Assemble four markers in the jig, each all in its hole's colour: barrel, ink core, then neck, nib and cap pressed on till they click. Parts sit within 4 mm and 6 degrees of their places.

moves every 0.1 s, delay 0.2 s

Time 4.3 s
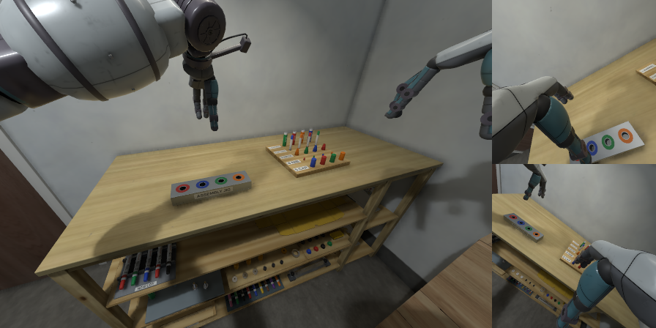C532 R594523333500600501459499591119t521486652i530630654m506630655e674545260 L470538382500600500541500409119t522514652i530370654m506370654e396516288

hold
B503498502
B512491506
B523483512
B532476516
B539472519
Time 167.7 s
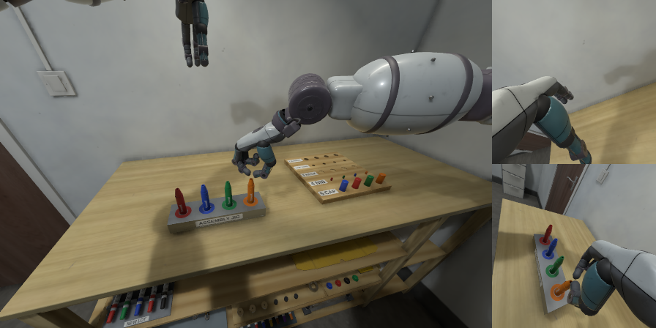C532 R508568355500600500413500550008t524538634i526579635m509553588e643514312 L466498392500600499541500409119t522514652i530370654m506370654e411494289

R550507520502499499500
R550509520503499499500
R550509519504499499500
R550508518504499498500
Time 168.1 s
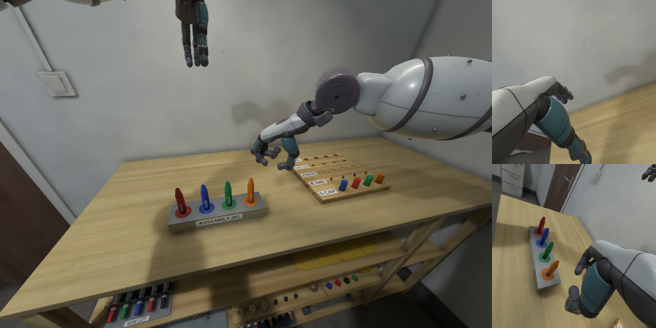C532 R527568362500600503413499549015t524533633i526583635m509554593e655528301 L466498392500600500541500409119t522514652i530370654m506370654e410495289

R550508518504499498500
R550509519504498498500
R550509520505498499500
R549509519505499499500
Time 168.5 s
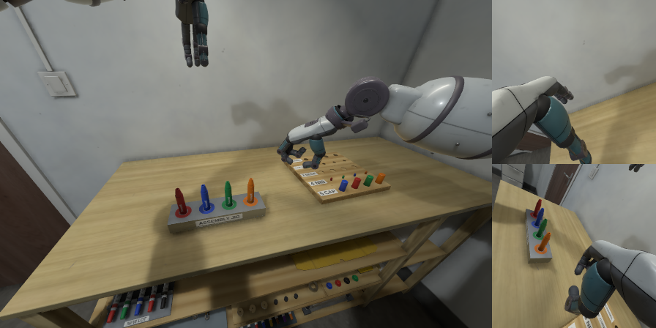C532 R549572371501600509412497547015t524533633i526583635m509554593e663543289 L466498392500600500541500409119t522514652i530370654m506370654e411495289

R549509518505499498500e509523478
R550508518505499498500
R550508519505499498500
R550508519505498498500
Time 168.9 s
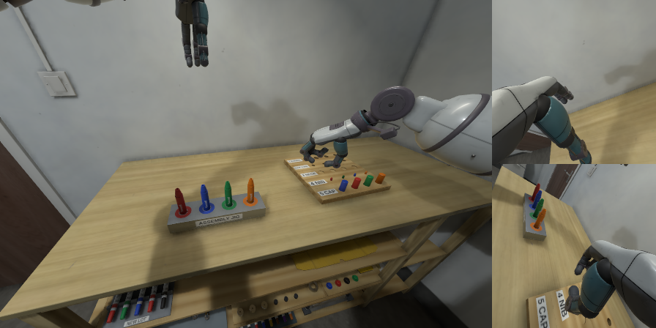C532 R571575379502599516411494545015t524533633i526583635m509554593e667554279 L466498392500600500541500409119t522514652i530370654m506370654e410495289

R549509519504498499500
R549509519504499499500e503512487
R550509519504500498500e502507491
R550508519503499498500
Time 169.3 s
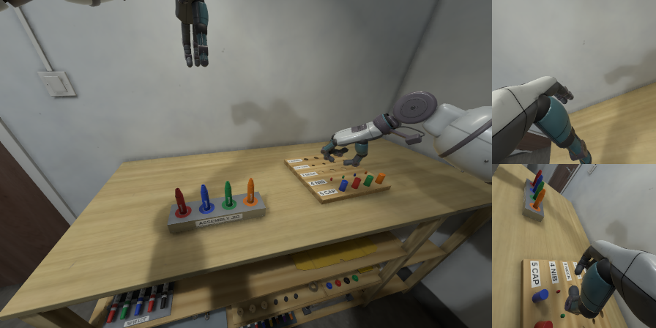C532 R592579387502597523410492542015t524533633i526583635m509554593e668562273 L466498392500600500541500409119t522514652i530370654m506370654e410495289

R550509519503499499500
R549509519
R547511518501500499500
R541512516501500499500
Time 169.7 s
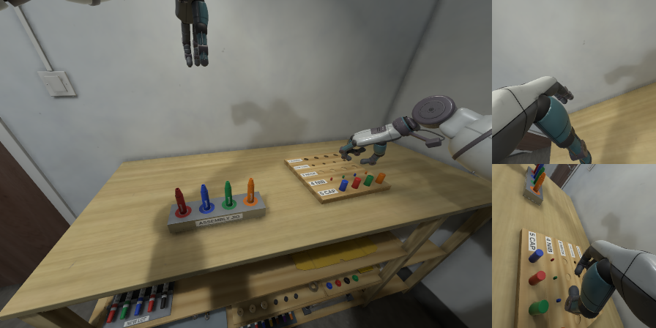C532 R615583395503596527409491540015t524533633i526583635m509554593e669564271 L466498392500600500542500409119t522514652i530370654m506370654e411494289

R527515511e500498501
R513515506e501497498
R505512502
R501507500
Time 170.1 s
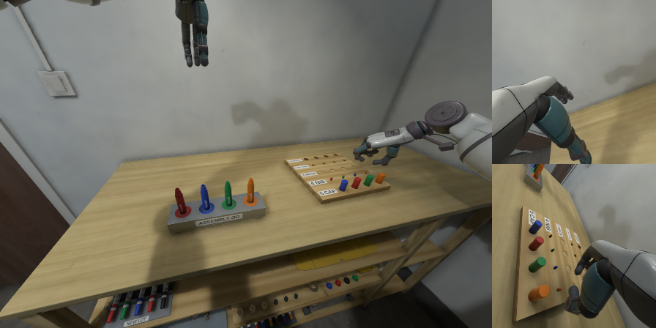C532 R629589401503596528409491540015t524533633i526583635m509554593e668563271 L466498392500600500541500409119t522514652i530370654m506370654e410495289

R500503500
hold
hold
hold
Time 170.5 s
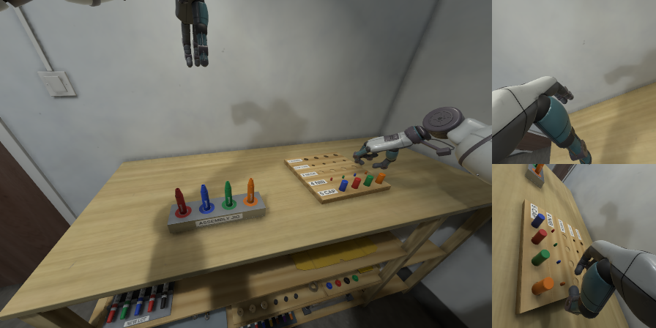C532 R630591402504596528409491540015t524533633i526583635m509554593e668564271 L466498392500600500541500409119t522514652i530370654m506370654e411495289

hold
R499502499t500504500i500497500
R499505497t500505500i500495500
R499509496i500495500
R498512496i501495500
R498513497t500501500i501495500
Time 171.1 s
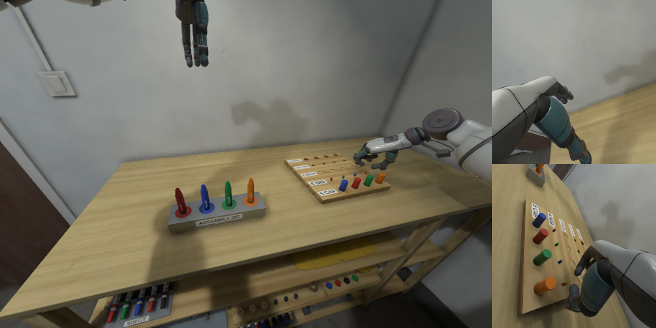C532 R630594400504596528409492540009t524537633i526578635m509554593e669565270 L466498392500600500541500409119t522514652i530370654m506370654e411495289

R499513498t500502500i501495500
R500510499t500502500i500495500
R500507500t500504500i500495500
Rt500504500i501495500
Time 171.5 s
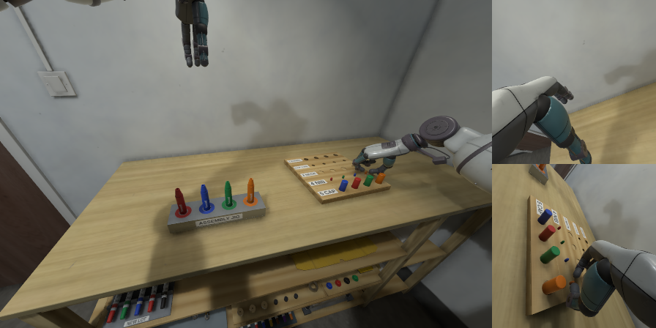C532 R629599400504596528409492540004t524539633i527573635m509554593e669567268 L466498392500600500541500409119t522514652i530370654m506370654e411495289

R500502500t500504500i501495500
Rt500500499i500499500
Rt500502499i500498499m500500498
Rt500504498i500497498m500499496
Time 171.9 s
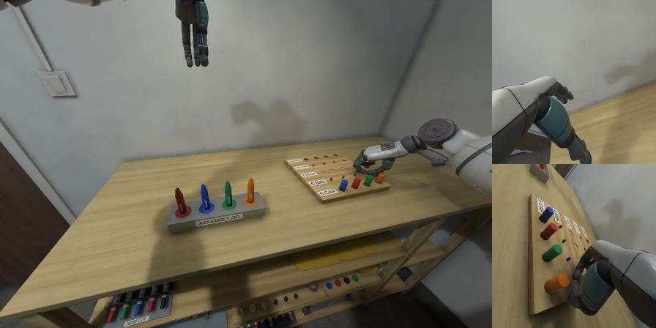C532 R629599400504596528409491540000t524542633i528568635m509554593e669567269 L466498392500600500541500409119t522514652i530370654m506370654e411495289

hold
Rm500500496
Rt500502500i500498500m500500496
Rt501501500m500500496
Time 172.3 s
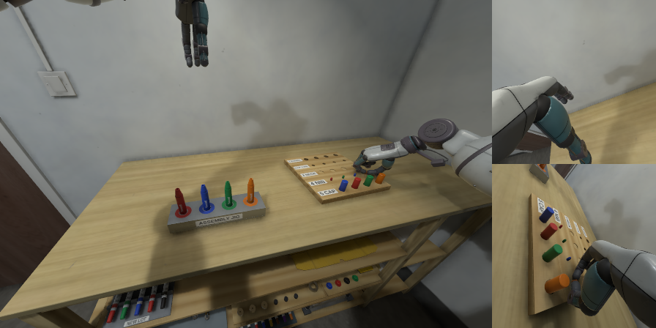C532 R629600400504596528409491540000t524544633i528567635m509554589e669567268 L466498392500600500541500409119t522514652i530370654m506370654e411495289

Rm500501497
R500500500t501502499
R500494500
R500487500
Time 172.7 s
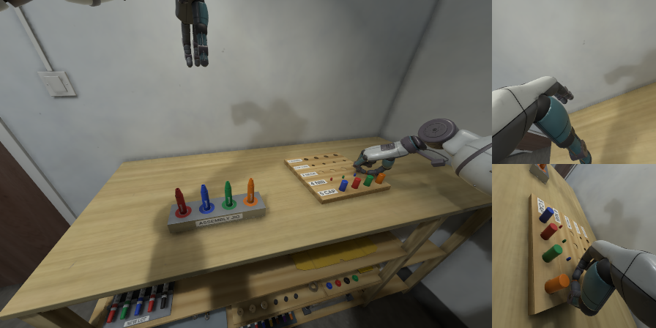C532 R629599400504596528409492540000t524543633i528567635m509555584e669567268 L466498392500600500541500409119t522514652i530370654m506370654e411495289

R496475499
R490467497
R475468492
R461475487e501495500
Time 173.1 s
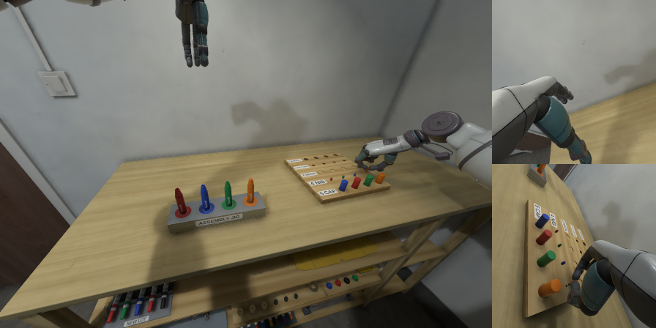C532 R626588399503596528409491540000t524543633i528567635m509555584e668566270 L466498392500600500541500409119t522514652i530370654m506370654e411495289

R453482484500501500500e501497499
R450487483e501497499
R449489482e500497502
R449488482500500501500t500503499m500500499e500494504
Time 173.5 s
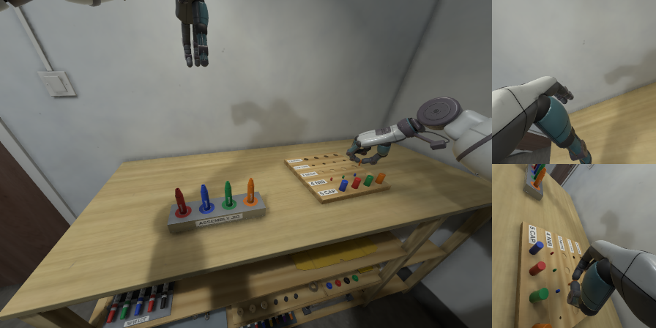C532 R609581393504596529409492541000t524543633i528567635m509555584e669564270 L466498392500600499542500409119t522514652i530370654m506370654e411495289

R449488482500501501500i500497498m500500498e499492507
R448488482500501502500i501497498m500500497e499490508
R448489482501501502500t501504499m500500497
R449489483i501496498m500501497
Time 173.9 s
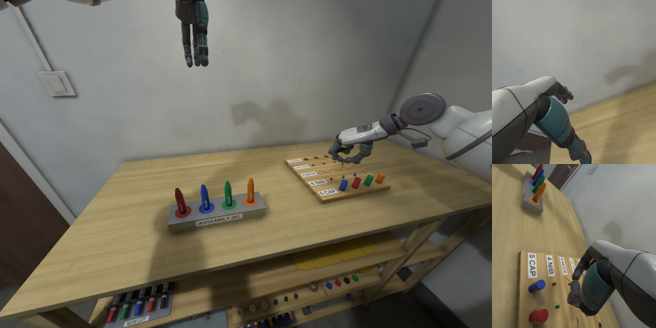C532 R586576385504596529410491543000t524544633i528567635m509555582e668561273 L466498392500600500541500409119t522514652i530370654m506370654e411495289

R449489483500501501500
R449489483
R449488482500501501500
R449488482
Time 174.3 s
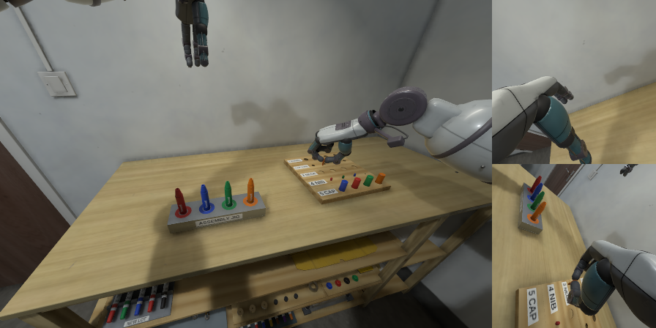C532 R564571378504596529411490544000t524544633i528567635m509556579e667553280 L466498392500600499541500409119t522514652i530370654m506370654e411495289

R449488482500501502500
R449489482
R449489482
R449488483501501501500e479462530
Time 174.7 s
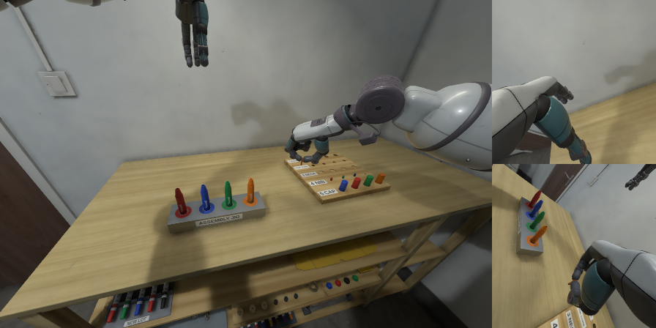C532 R541566370503596529412489546000t524544633i528566635m509556579e662539291 L466498392500600500542500409119t522514652i530370654m506370654e411495289

R449488483e475463531
R449490482
R453491484
R458495486
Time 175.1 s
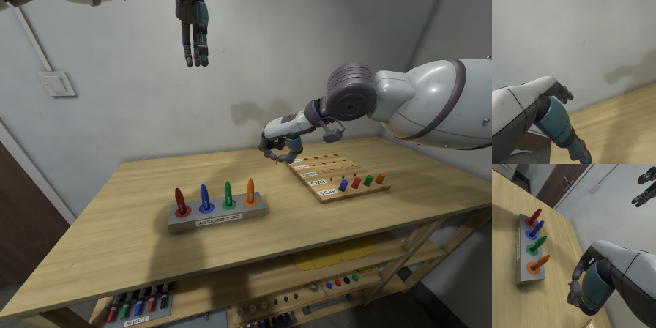C532 R519561362503595530412488547000t524544633i528566635m509556579e651522305 L466498392500600499542500409119t522514652i530370654m506370654e411495289

R471503490i500497499
R485510494m500500501
R495511498
R500508500t500502499i500498499m500499502
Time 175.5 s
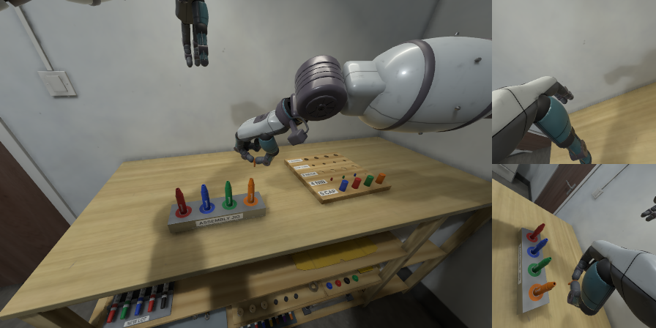C532 R506562358503595530412488547000t524544633i528567635m509556580e642511313 L466498392500600500542500409119t522514652i530370654m506370654e411495289

Rm500499503
Rm500499503
Rt501502499m500500503
hold
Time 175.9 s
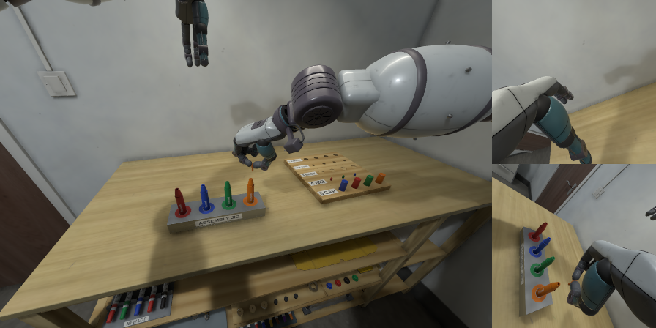C532 R505564358503595530412488546000t524544633i528567635m509555583e641512313 L466498392500600500541500409119t522514652i530370654m506370654e411495289

hold
hold
hold
R499502497
R498504495
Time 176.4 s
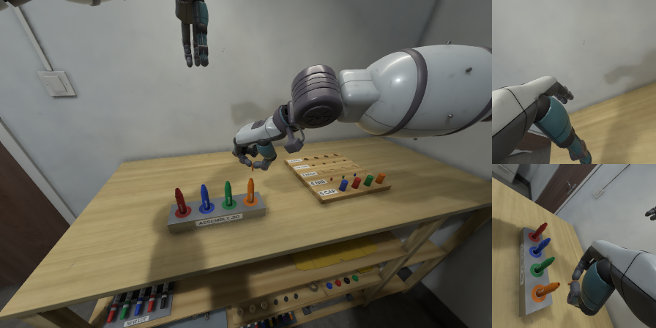C532 R505564358503595530412488546000t524544633i528567635m509555584e641512313 L466498392500600500541500409119t522514652i530370654m506370654e411495289

R498506493
R498507493
R498507495
R499507497
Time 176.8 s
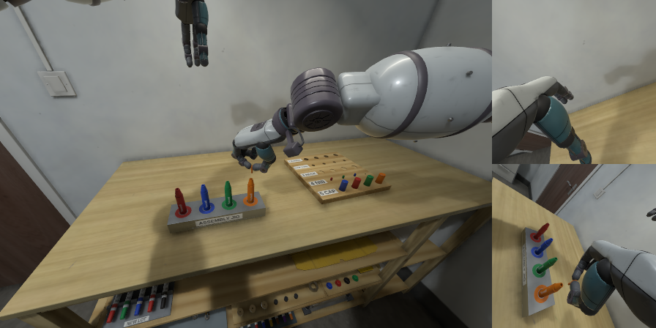C532 R505566355503595530412488546000t524544633i528567635m509555584e641512314 L466498392500600500541500409119t522514652i530370654m506370654e411495289

R500507498
R500507500
R500508500
R500509500
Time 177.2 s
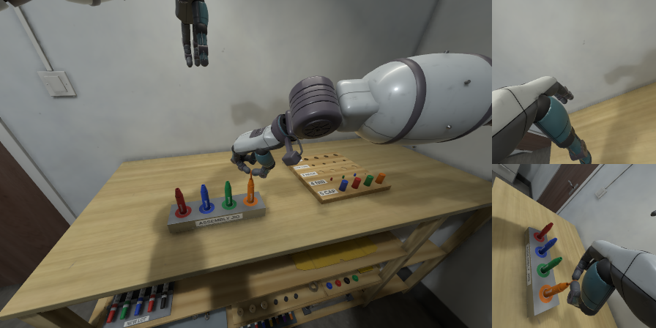C532 R504569354503595530412488546000t524544633i528567635m509555584e641513314 L466498392500600500541500409119t522514652i530370654m506370654e411495289

R500507501
R500505501
R500503500
hold
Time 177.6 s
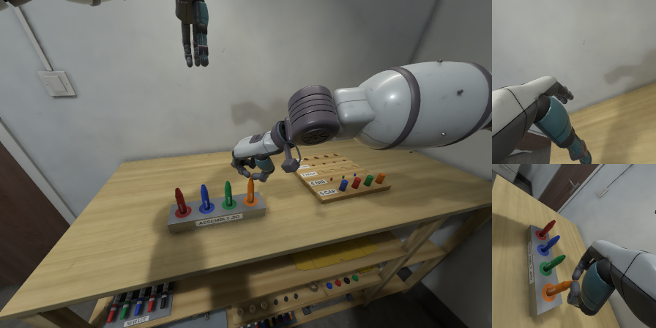C532 R504572355503595530412488546000t524544633i528567635m509555584e640514315 L466498392500600500541500409119t522514652i530370654m506370654e411495289

hold
Rt500503499i500497499
Rt501505498i501496498
Rt501509497i502492496m500500499
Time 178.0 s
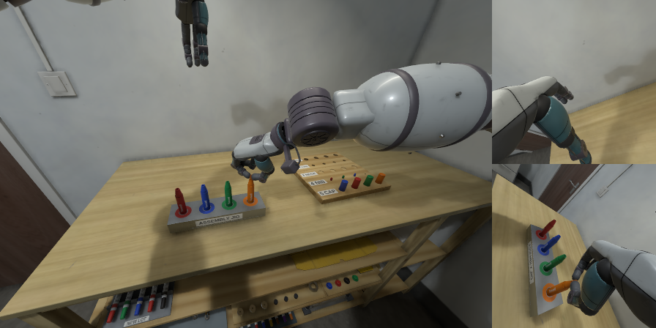C532 R504572355503595530412488546000t524544633i528567635m509555584e640514315 L466498392500600500541500409119t522514652i530370654m506370654e411495289

R500502501t502513494i503487493m500500498
R500504500t502515493i502486492m500500497e499505502
R500506500m500500497
R501507500m500501497
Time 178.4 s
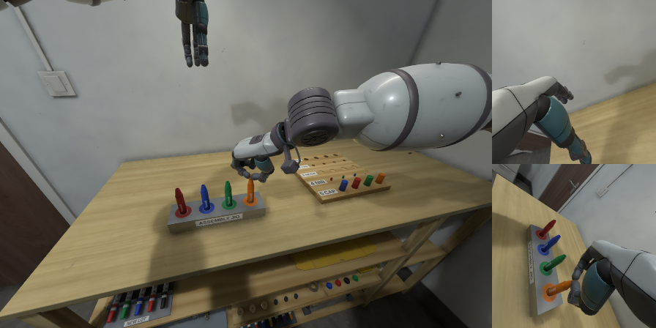C532 R504572355503595530412488546000t524545633i528566635m509555582e640514315 L466498392500600500541500409119t522514652i530370654m506370654e411495289

R501508501i501485491
R501508501m500500498
hold
R501508501
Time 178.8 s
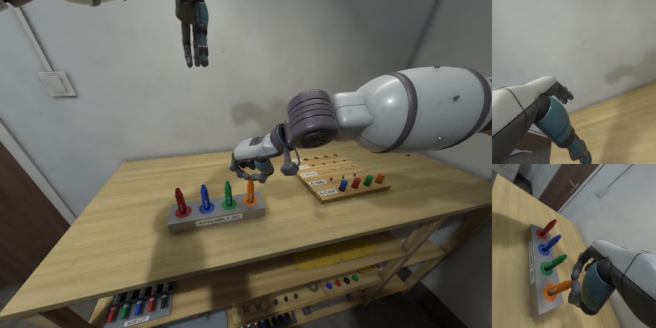C532 R504573355502595530412487546000t523545633i529567635m509556580e640515315 L466498392500600500541500409119t522514652i530370654m506370654e411495289

hold
hold
R501503502t503507497i501492496
R501499502t500501500i500499500
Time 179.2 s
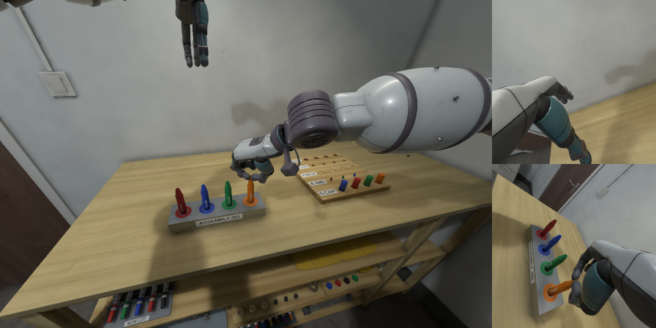C532 R504573355502595530412487546000t522545633i529567635m509555579e641515315 L466498392500600500541500409119t522514652i530370654m506370654e411495289

Rt500499500i500501500
hold
R500500500t500499500i500501500
R500499500t500498500i500501500
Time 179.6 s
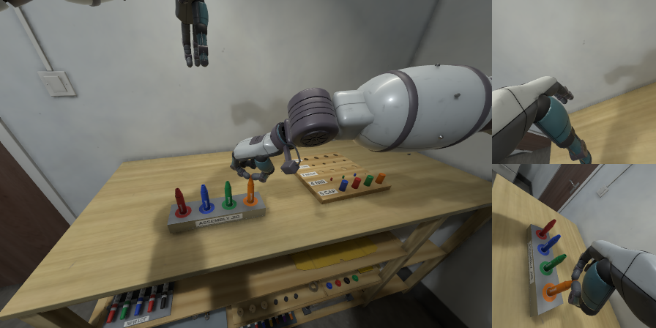C532 R504573355503595530412488546000t522544633i529568636m509555579e641515315 L466498392500600500542500409119t522514652i530370654m506370654e411495289

R500494500t500494500i499505500m500500501
R501487501t501491500i498512499m500499507
R505479502t501490501i497513499
R512476505t501492501i498510500m500500507
